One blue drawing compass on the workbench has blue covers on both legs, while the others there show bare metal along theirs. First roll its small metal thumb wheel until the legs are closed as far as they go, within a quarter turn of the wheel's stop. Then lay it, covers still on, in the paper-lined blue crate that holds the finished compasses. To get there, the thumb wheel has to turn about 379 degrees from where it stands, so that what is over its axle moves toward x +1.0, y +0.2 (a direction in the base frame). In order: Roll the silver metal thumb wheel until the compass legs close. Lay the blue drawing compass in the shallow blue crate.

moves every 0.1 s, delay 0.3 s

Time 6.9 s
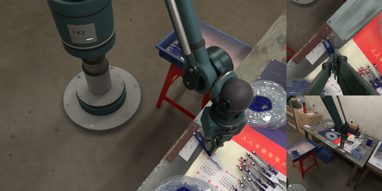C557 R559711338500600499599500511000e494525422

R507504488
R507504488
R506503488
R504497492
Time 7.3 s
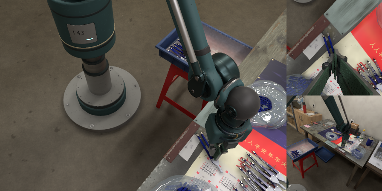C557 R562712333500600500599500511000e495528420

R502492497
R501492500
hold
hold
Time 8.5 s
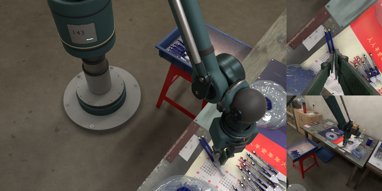C557 R564708328501600497598499519012e494528419

R501502493496491499500
R500504494497492499500
R500508497498495500500
R500511499499498500500
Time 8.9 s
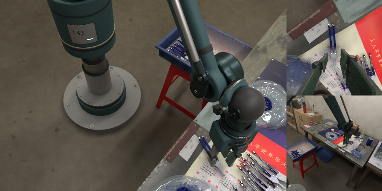C557 R565707325503600493595499532042e494527420

R501511500
R500508500
R500504500
hold
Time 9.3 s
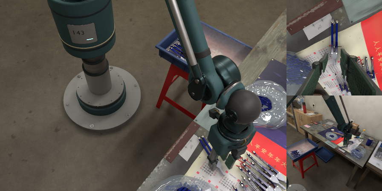C557 R565711323504599490592500539042e494528419

R500500500
hold
R500500500500500500468
hold
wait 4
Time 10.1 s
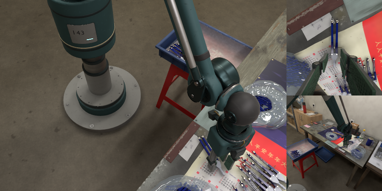C557 R565712323504599490592500539042e495530418

hold
hold
hold
R500496500
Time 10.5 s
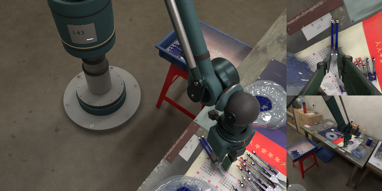C557 R565712323504599490592500539021e495530418

R500490500
R500479501
R501467503498500499500
R503456508494500496500
R505451513489500492500
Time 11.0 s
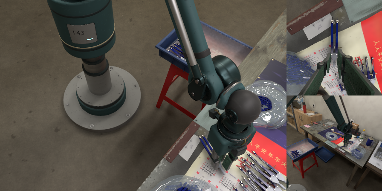C557 R565709323504599490592500539021e494528419

R506456520484499488500
R507464525481498485500
R509472529480497483500
R511478535481496483500
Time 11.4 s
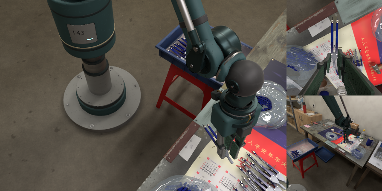C557 R566690328512597480592497539021e487515430

R514484544482495485500
R516489552485493486500
R517496557491492490500
R517502558497492495500
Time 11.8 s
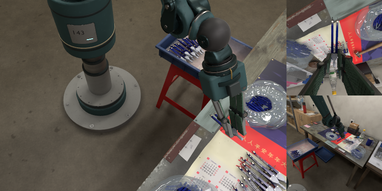C557 R571678342535582455588487545021e479502448

R519507559501492499500
R518510559503492500500
R518513559503492500500
R518514559503492500500
